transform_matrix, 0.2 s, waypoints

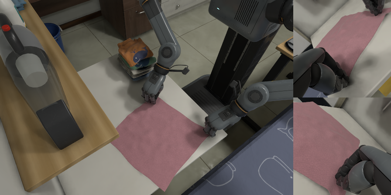R 559 32 756, 3 2 -100, 97 25 3, 0, tips 16 43 122, 24 51 125, 6 48 124, -13 48 121. L 457 270 756, 3 -2 -100, -98 21 -3, 0, tips 15 -44 123, 24 -51 125, 6 -52 124, -13 -47 121. Base. Camera 879 423 1496, -34 -47 -82, -81 58 0
right matrix: -0.249 0.968 0.031 0.559 0.969 0.248 0.017 0.032 0.009 0.034 -0.999 0.756; gripper: 0.000; thumb: 0.016 0.043 0.122; index: 0.024 0.051 0.125; middle: 0.006 0.048 0.124; ring: -0.013 0.048 0.121
left matrix: -0.208 -0.978 0.030 0.457 -0.978 0.207 -0.019 0.270 0.013 -0.033 -0.999 0.756; gripper: 0.000; thumb: 0.015 -0.044 0.123; index: 0.024 -0.051 0.125; middle: 0.006 -0.052 0.124; ring: -0.013 -0.047 0.121
base: 0.000 0.000 0.000

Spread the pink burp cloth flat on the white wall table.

right matrix: -0.248 0.968 0.023 0.543 0.969 0.248 0.015 0.025 0.009 0.026 -1.000 0.750; thumb: 0.018 0.055 0.117; index: 0.023 0.042 0.121; middle: 0.006 0.045 0.122
left matrix: -0.206 -0.978 0.031 0.457 -0.978 0.206 -0.018 0.271 0.011 -0.034 -0.999 0.753; thumb: 0.018 -0.057 0.118; index: 0.023 -0.041 0.121; middle: 0.006 -0.047 0.123
